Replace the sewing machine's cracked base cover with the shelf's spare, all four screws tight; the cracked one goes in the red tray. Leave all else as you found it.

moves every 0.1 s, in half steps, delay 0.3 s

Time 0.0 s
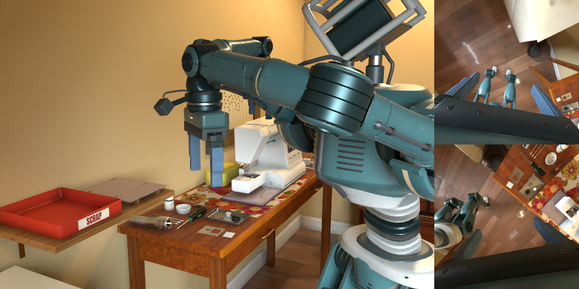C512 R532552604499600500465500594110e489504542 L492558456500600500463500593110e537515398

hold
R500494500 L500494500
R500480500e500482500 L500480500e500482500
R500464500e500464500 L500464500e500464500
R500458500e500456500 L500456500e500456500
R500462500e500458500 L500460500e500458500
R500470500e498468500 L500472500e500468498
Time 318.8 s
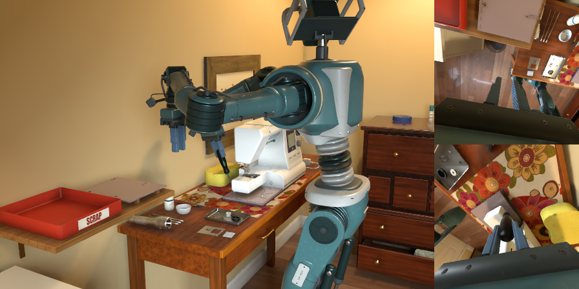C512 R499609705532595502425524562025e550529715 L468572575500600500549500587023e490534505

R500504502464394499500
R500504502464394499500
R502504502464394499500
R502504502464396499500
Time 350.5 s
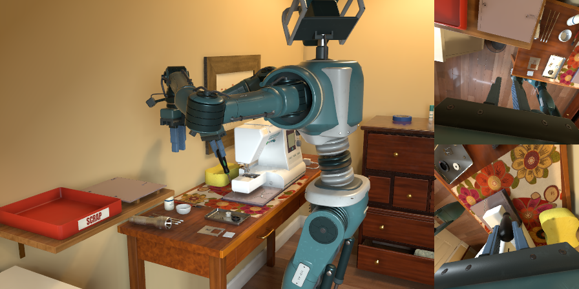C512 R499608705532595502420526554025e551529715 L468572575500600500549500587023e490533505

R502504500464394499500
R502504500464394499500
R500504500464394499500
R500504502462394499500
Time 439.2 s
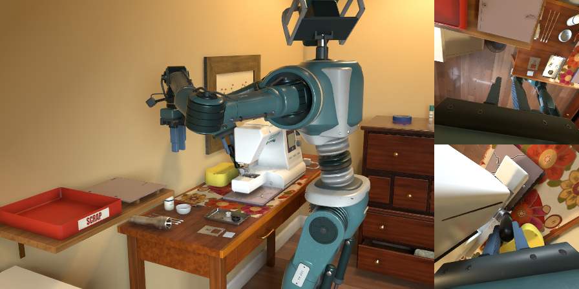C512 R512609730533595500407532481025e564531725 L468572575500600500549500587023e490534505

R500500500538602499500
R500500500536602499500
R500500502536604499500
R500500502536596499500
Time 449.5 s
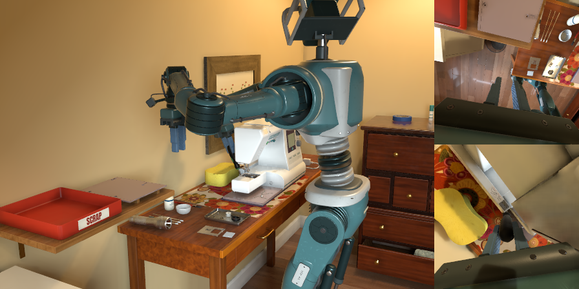C512 R512610730533594500570475433025e564535725 L468572575500600500549500587023e490535506

R500504500464396501500
R500504500462396501500e504502502
R500504502462396501500 Le500492498
R500504500462396501500
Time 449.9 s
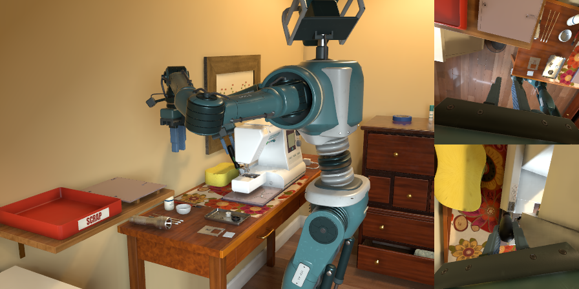C512 R512610730533594500594467509025e564536725 L468572575500600500549500587023e490535506

R500504500464396501500
R500502500466404501500
R498498500478440502500
R498494500494486503500
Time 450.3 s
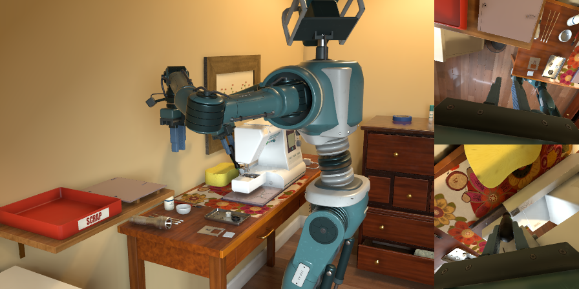C512 R512610730533594500557480580025e565536725 L468572575500600500549500587023e490533505

R498494500514540501500
R500496500530582499500
R500498500536600499500
R500498500536602501500e498488500
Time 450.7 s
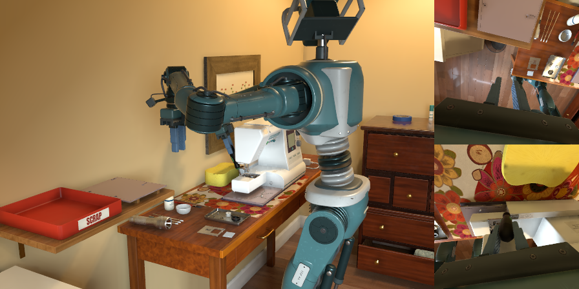C512 R511609730532595499530490595025e565536726 L468572575500600500549500587023e490534505

R500498500536604501500
R502500500536604499500
R502500500536604499500
R500500500536604499500
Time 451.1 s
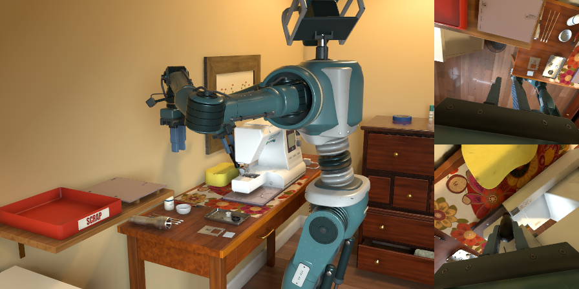C512 R511609730532595500585471545025e565535726 L468572575500600500549500587023e490533505

R500498500536602501500
R500498500538602501500
R502500500538604499500
R500500500536604499500
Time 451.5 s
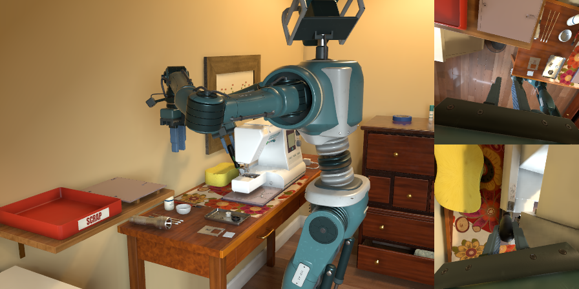C512 R512609730533594499591468474025e565534726 L468572575500600500549500587023e490533505

R500500500536604501500e498488500
R500498498536604501500
R500498498536604499500
R500500500536604499500
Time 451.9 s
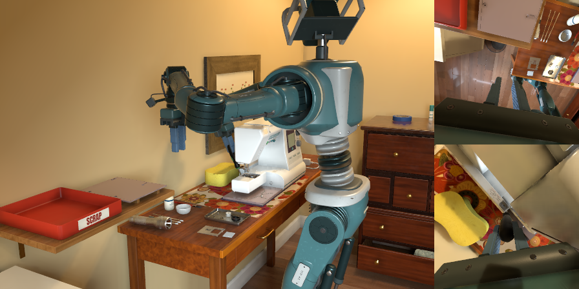C512 R512609730533595499535488407025e565533726 L468572575500600500549500587023e490534505

R500500500538604499500
R500500500538604499500
R500500500536602499500
R500500500536602501500
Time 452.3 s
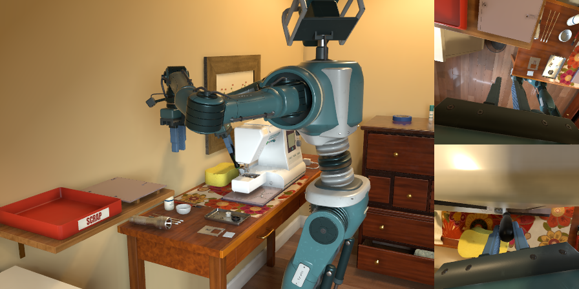C512 R512609730532595499458514410025e564532725 L468572575500600500549500587023e490534505

R500500500536604501500
R502500500536604499500e494490497
R500498500536604499500
R498498500538604499500
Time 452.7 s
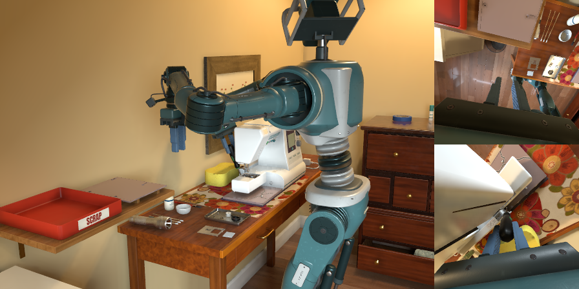C512 R512609730532595500413530461025e564531725 L468572575500600500549500587023e490534505

R500500500538604499500
R500500500536604499500
R500500500536604499500
R500500500534596499500
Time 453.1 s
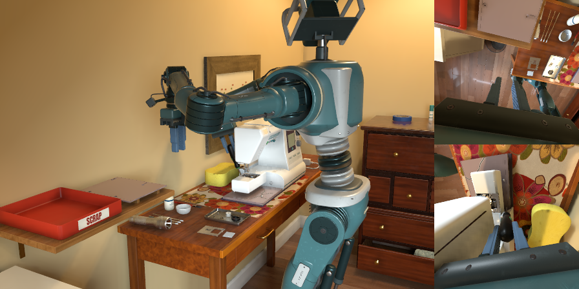C512 R512609730533595500414530542025e563530725 L468572575500600500549500587023e490534505

R502504500522560500500
R504508500
hold
R502504502500500500500
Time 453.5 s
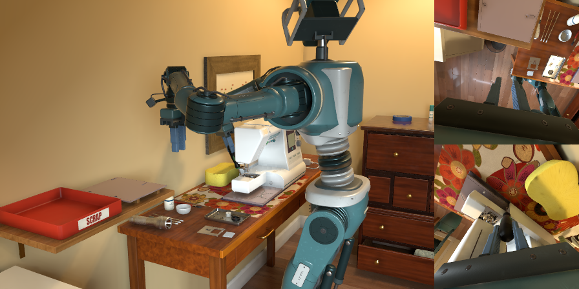C512 R512609730533594499475509596025e563529724 L468572575500600500549500587023e490534505

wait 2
R500504500
R498504500498492500500
R498504500484456499500
R500504500470418501500
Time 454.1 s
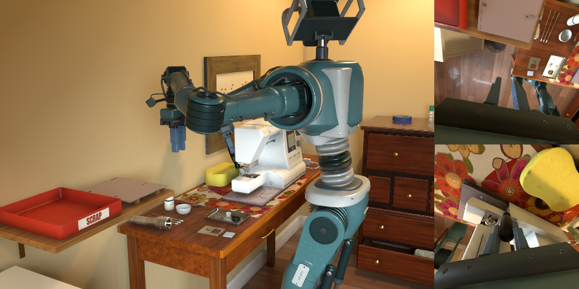C512 R512610730532595499479508597025e563529724 L468572575500600500549500587023e490534505

R500504500464400501500e504504502
R502504500462396501500
R502504500462394501500
R502504500462394501500
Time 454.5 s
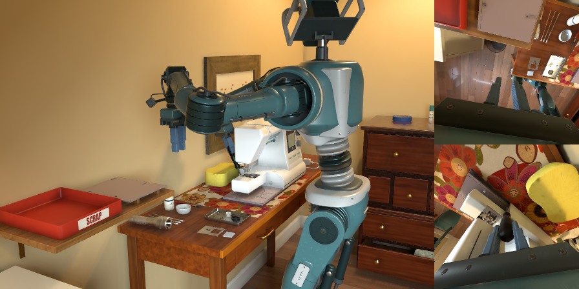C512 R512610730533594500450518585025e562530724 L468572575500600500549500587023e490534505

R502504500462394501500
R500504500462396501500
R500504500462396501500
R502504500462396501500e504500504
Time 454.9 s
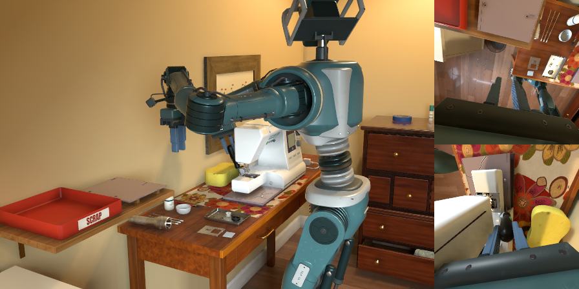C512 R512610730533594500406533508025e563531725 L468572575500600500549500587023e490534505

R502504500462396501500
R500504500462396501500
R500504500462396501500
R500504500462396501500
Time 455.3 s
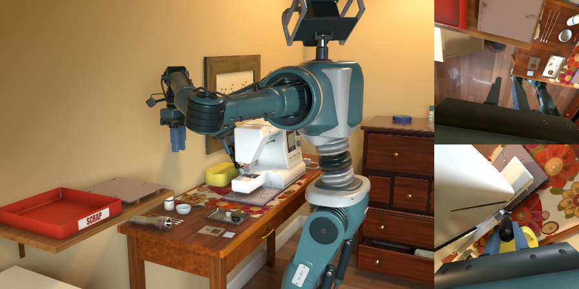C512 R512610730533594500431524432025e564532725 L468572575500600500549500587023e490533505

R502504502462396501500
R502504502462396501500
R500504502462396501500
R500504500462396501500
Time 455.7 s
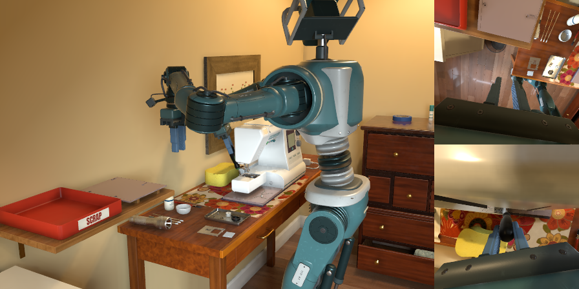C512 R512610730533594500501499400025e564534725 L468572575500600500549500587023e490533505

R500504500464396501500
R500504500464396501500e504502502
R500504502462396501500
R500504502462396501500
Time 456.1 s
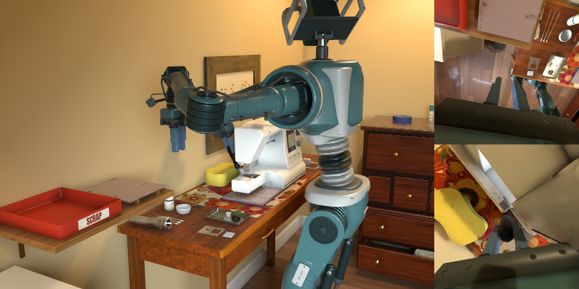C512 R512610730533594500570475433025e564535725 L468572575500600500549500587023e490533505

R500504500462396501500
R500504500464396501500
R500504500464396501500e498500500
R500504500462398501500
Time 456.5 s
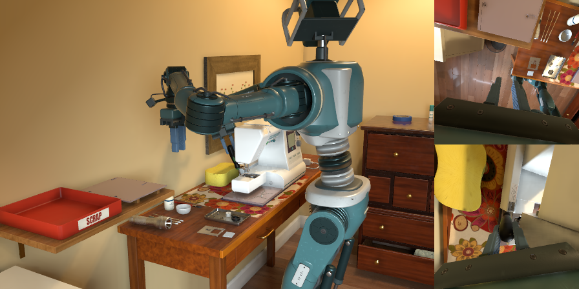C512 R512610730533594500594467510025e565536725 L468572575500600500549500587023e490534505

R498504500462396501500
R498504500466404501500
R500498500478440502500
R500494500494486503500
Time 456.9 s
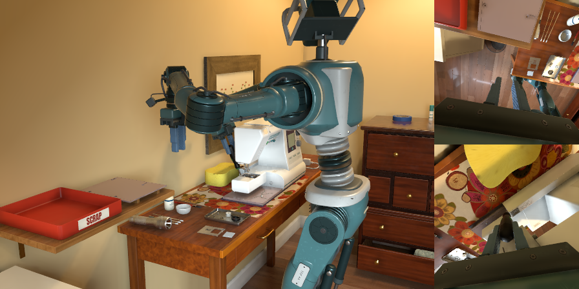C512 R512610730533594499564478573025e565536725 L468572575500600500549500587023e490534505

R498494500514540501500
R498496500530582499500
R500498500536600499500
R500498500536602501500e498490500
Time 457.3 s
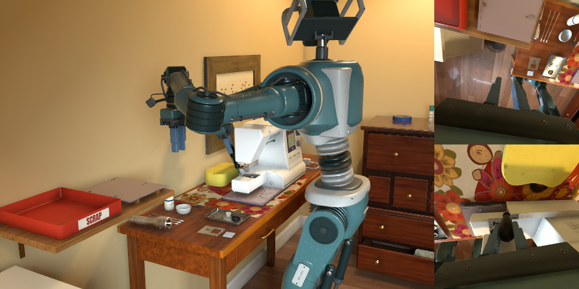C512 R512609730533595499530490595025e565536726 L468572575500600500549500587023e490534505

R500500500536604501500
R500500500536604501500
R502500500536604499500
R502498500536604499500
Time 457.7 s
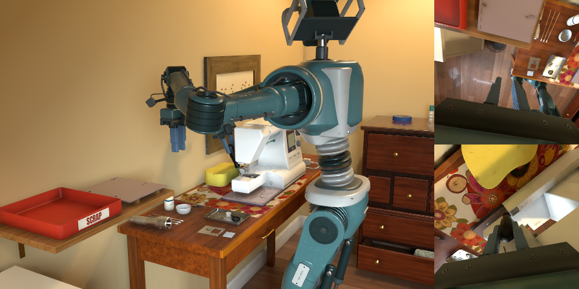C512 R511609730532595500585471545025e565535726 L468572575500600500549500587023e490533505

R500498500536604499500
R500498500536602499500
R500500500538602499500e498490498
R502500498538604501500
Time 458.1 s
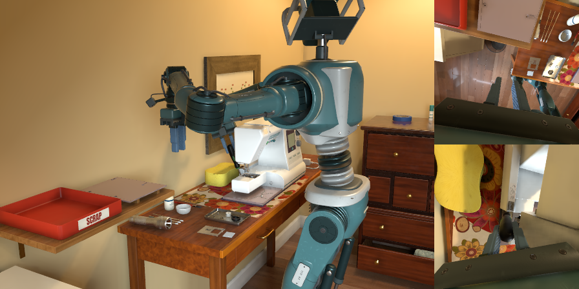C512 R512609730533595499588469464025e565535726 L468572575500600500549500587023e490533505

R500498498538604501500
R502500500536604499500
R500500500536604499500
R500500500536604501500
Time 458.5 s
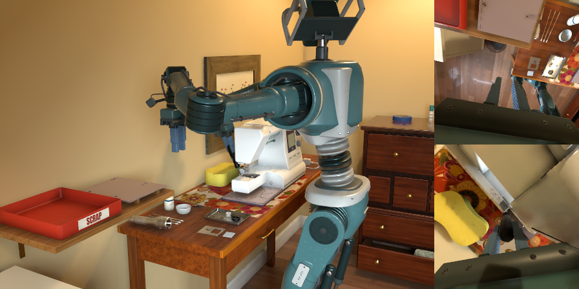C512 R512609730532595500535488407025e565533726 L468572575500600500549500587023e490534505

R500498500536604501500e498490500
R500498500536604499500
R498500500538604499500
R500502500538602499500
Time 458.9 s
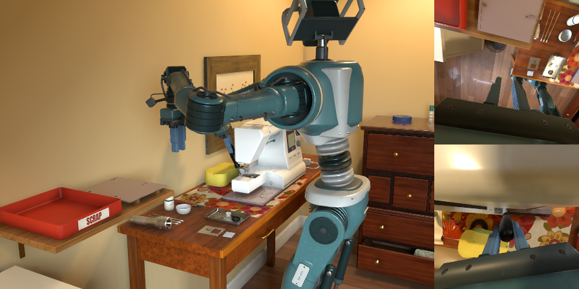C512 R512609730532595499458514410025e565532726 L468572575500600500549500587023e490533505

R500500500536602499500
R500500500536604499500
R500500500538604499500e496488496 Le498500500
R500498500538604501500
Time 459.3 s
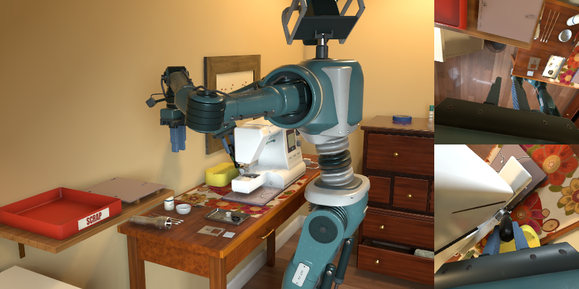C512 R512609730533595500409531471025e564531725 L468572575500600500549500587023e491533505

R500498500538604501500
R500500500536604499500
R500500500536602499500
R500500500534596499500
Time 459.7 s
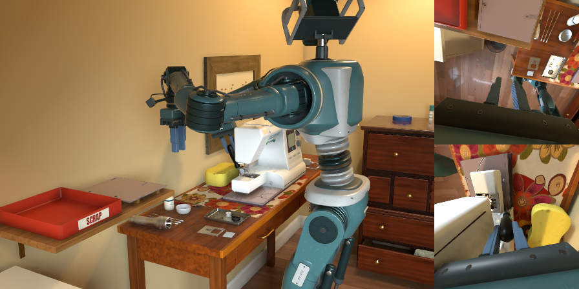C512 R512609730532595500414529542025e563529725 L468572575500600500549500587023e491533505

R502504500522560500500
R504508502508522499500
hold
hold
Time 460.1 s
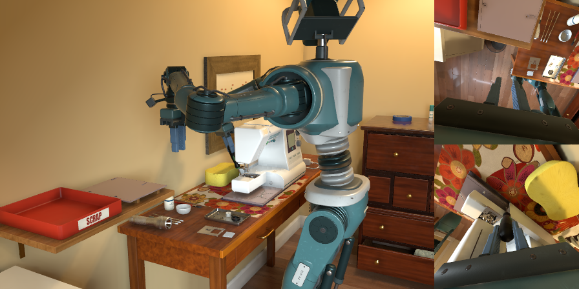C512 R512609730533594500475509596025e563528724 L468572575500600500549500587023e491533505

R500504500484456499500
R500504500470412501500e496506500
R500504500464396501500
R500504500462396501500
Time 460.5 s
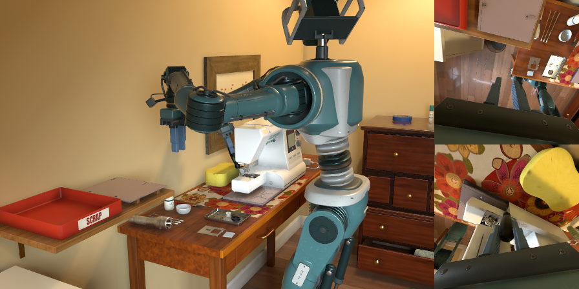C512 R512610730533595500475509597025e563529724 L468572575500600500549500587023e491533505

R500504500462394501500
R500504500462394501500
R500504500462396501500
R502504500462396501500
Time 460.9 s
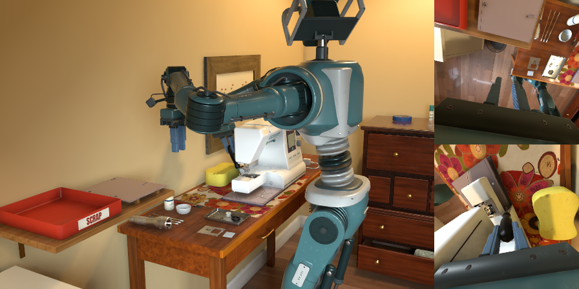C512 R512610730533594499417529548025e563530724 L468572575500600500549500587023e490533505

R502504500462396501500
R502504500462396501500e504500504
R502504500462396501500
R500504500462396501500
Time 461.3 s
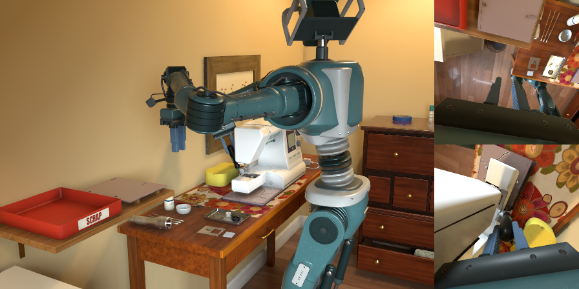C512 R512610730533594500411531467025e564532725 L468572575500600500549500587023e490533505

R500504500462396501500
R500504502462396501500
R502504502462396501500
R500504500464398501500
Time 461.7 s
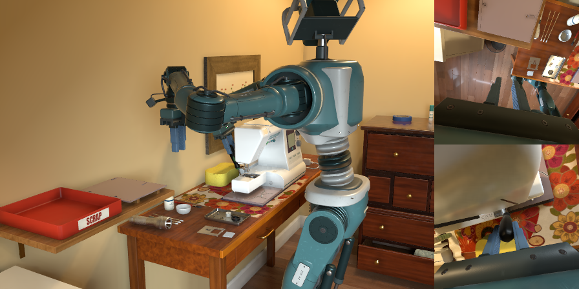C512 R512610730533594500463513408025e564533725 L468572575500600500549500587023e491533505

R500504500464398501500
R500504502462396501500
R500504502462396501500
R500504502462396501500e500500500
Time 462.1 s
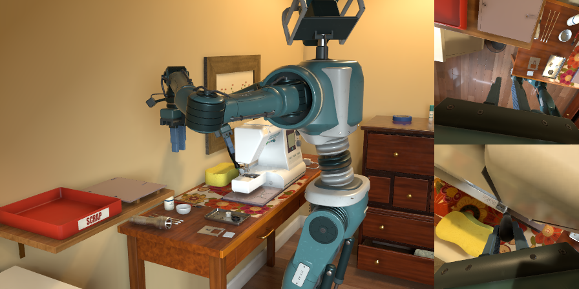C512 R512610730533594500539486409025e564534725 L468572575500600500549500587023e491533505

R500504500464396501500 Le500502500
R500504500464396501500
R500504500462396501500
R500504502462398501500
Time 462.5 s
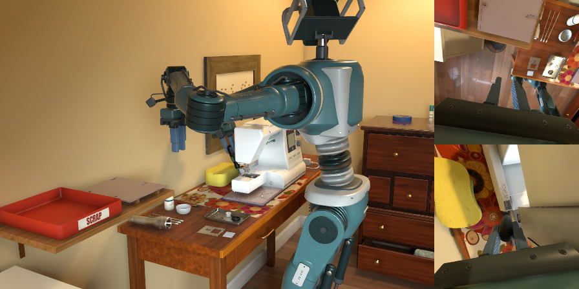C512 R512610730533594499590468469025e564535725 L468572575500600500549500587023e491533505

R500504500462398501500
R500504500462396501500e500498500
R500504500462396501500
R500504500466404501500
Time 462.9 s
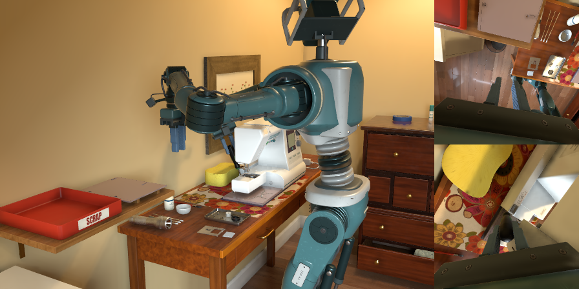C512 R512610730533594500582471549025e565536725 L468572575500600500549500587023e490533505

R500498500478440502500
R498494500494486503500
R498494500514540501500
R498496500530582499500
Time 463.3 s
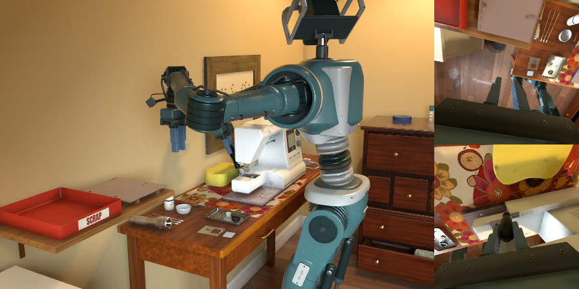C512 R511610730533594500533489594025e564536725 L468572575500600500549500587023e491533505

R500498500536600499500
R500498500536604501500
R502498500536604501500
R502498500536604499500e500492500
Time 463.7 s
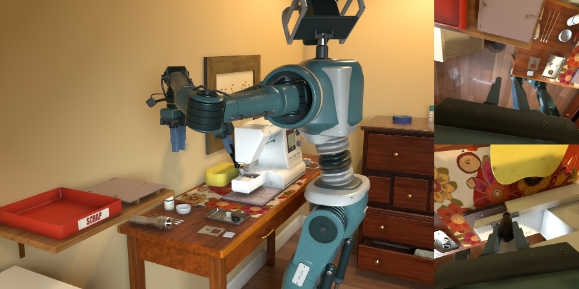C512 R511609730533594500561479577025e565536725 L468572575500600500549500587023e491533505

R500500500536602499500
R500500500536602499500
R500500500538604501500
R502498500538604501500
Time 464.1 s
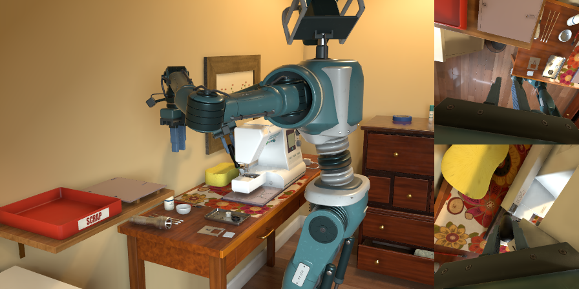C512 R512609730533595499594468515025e565535726 L468572575500600500549500587023e491533505

R502498500536604499500
R500500500536604499500e498492498
R500500500536604499500
R500498498538602501500
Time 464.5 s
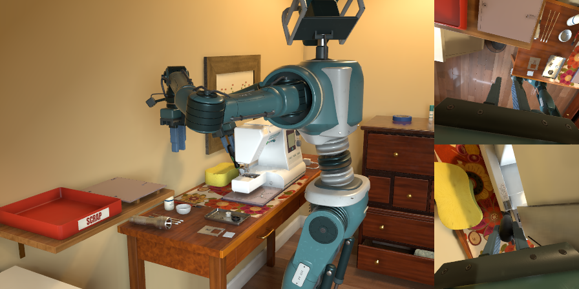C512 R512609730532595500574475437025e565534726 L468572575500600500549500587023e491533505

R500500500538604501500
R500500500536604501500
R500500500536604499500e496492498
R500500500536604499500
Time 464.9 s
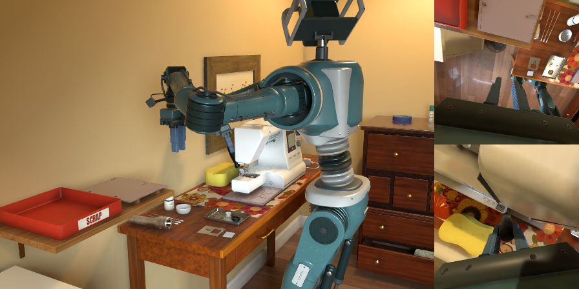C512 R512609730532595500497501400025e565533726 L468572575500600500549500587023e490534505

R500500500536604499500
R500500500536604499500
R500498498538602499500
R500500498538602499500e496488496 Le498500500
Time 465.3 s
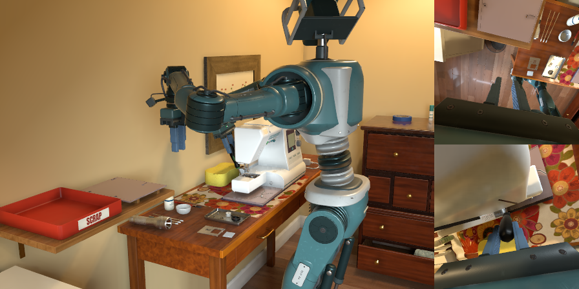C512 R512609730533595499434522428025e564532725 L468572575500600500549500587023e490533505

R500500500536604501500
R498498502536604501500
R500500500536604499500
R500500500536604499500
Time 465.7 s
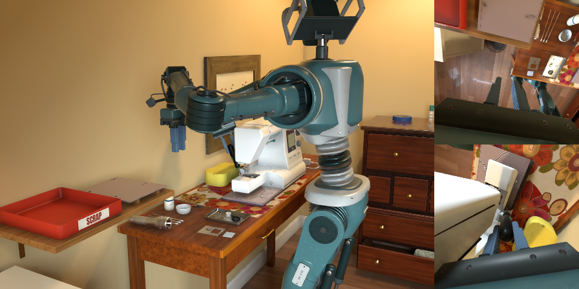C512 R512609730533595500406532512025e564530725 L468572575500600500549500587023e491533505

R500498500536604499500
R500500500534596499500
R502504500522560500500
R502508500508522499500
